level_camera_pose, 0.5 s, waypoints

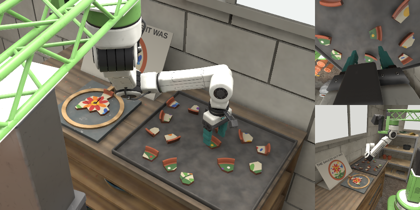R 213 1026 1075, -1 100 -1, 78 1 62, 63. Base. Camera 1970, 0 63 77, 100 -1 0
R553757519499600499578501562063 B500500500

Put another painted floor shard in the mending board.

R591763499500600500575500566063
